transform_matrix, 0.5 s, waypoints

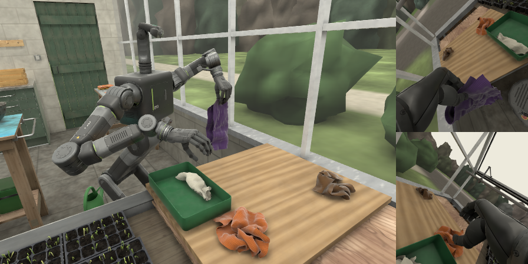R 450 -299 994, 57 8 -82, 82 9 57, 50, tips 15 14 124, 21 79 125, 4 79 126, -12 80 122, -27 81 109. L 350 169 1070, -12 7 -99, -86 50 14, 0, tips 15 -38 125, 22 -52 126, 3 -50 126, -13 -47 122, -28 -49 110. Base. Camera 779 -998 1379, -41 84 -36, 90 43 -4
right matrix: -0.118 0.816 0.565 0.450 0.993 0.092 0.075 -0.299 0.010 0.570 -0.821 0.994; gripper: 0.050; thumb: 0.015 0.014 0.124; index: 0.021 0.079 0.125; middle: 0.004 0.079 0.126; ring: -0.012 0.080 0.122; little: -0.027 0.081 0.109
left matrix: -0.500 -0.857 -0.120 0.350 -0.866 0.496 0.067 0.169 0.002 0.138 -0.990 1.070; gripper: 0.000; thumb: 0.015 -0.038 0.125; index: 0.022 -0.052 0.126; middle: 0.003 -0.050 0.126; ring: -0.013 -0.047 0.122; little: -0.028 -0.049 0.110
base: 0.000 0.000 0.000

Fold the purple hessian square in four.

right matrix: -0.124 0.815 0.566 0.451 0.992 0.096 0.079 -0.299 0.010 0.571 -0.821 0.993; ring: -0.012 0.079 0.122
left matrix: -0.500 -0.856 -0.130 0.350 -0.866 0.495 0.071 0.168 0.003 0.148 -0.989 1.070; thumb: 0.016 -0.054 0.120; index: 0.021 -0.042 0.122; middle: 0.004 -0.044 0.123; ring: -0.013 -0.048 0.122
